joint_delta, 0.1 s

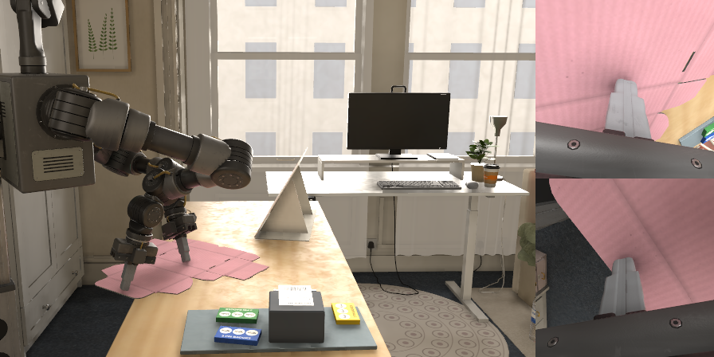R joints 72 21 -124 132 -59 -25 -71, 199 -162 17, -29 7 -95, 95 -7 -30, 0. L joints 56 10 -83 88 -58 -20 -13, 429 -72 19, -4 -50 -87, 27 -84 47, 0. Torso joints 841. Base. Camera -328 -1518 603, 58 79 -20, 80 -59 0

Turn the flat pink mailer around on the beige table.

R534508483524463487531500 L499497499495503500497501 B500500500
